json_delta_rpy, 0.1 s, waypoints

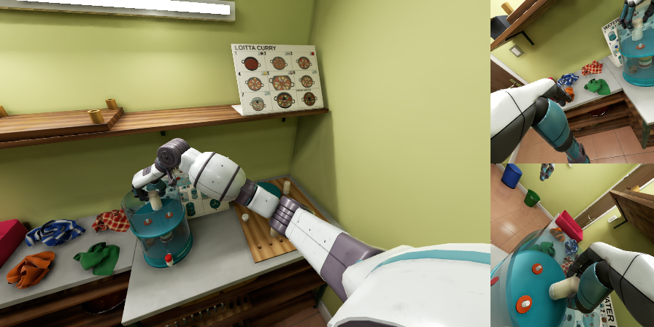R 794 -39 273, 31 -6 -95, 39 92 8, 34, tips 16 30 153, 35 83 154, 9 85 154. L 550 372 287, 0 0 -100, -100 0 0, 119, tips 21 13 152, 30 -130 154, 6 -130 154. Base. Head -33 31. Camera 118 -49 761, 72 -47 -52, -55 -84 0

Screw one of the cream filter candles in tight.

{"right": {"position": {"x": -0.1, "y": -1.1, "z": 5.6}, "rotation": {"roll": 0.1, "pitch": -0.2, "yaw": 0.5}, "grip": 0.40, "thumb": {"thumb_x": 3.5, "thumb_y": -8.6, "thumb_z": 0.0}, "index": {"index_x": -0.9, "index_y": 9.6, "index_z": 0.0}, "middle": {"middle_x": 0.0, "middle_y": 8.5, "middle_z": 0.1}}, "left": {"position": {"x": 0.7, "y": -0.3, "z": -0.5}}, "base": {"forward": -0.1, "left": -0.4, "turn_left": 0.0}, "head": {"pan": 0.3, "tilt": 0.0}}
